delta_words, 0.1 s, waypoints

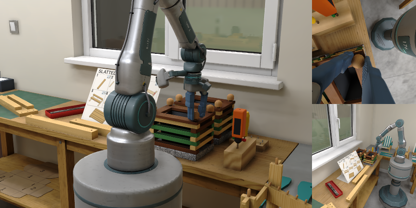R 141 460 1495, 0 100 -1, -90 0 -43, 29. Base. Camera 647, 0 27 96, 100 0 0

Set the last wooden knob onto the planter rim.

R left 1 down 2 away 7 cw 29 close 11 B500500500
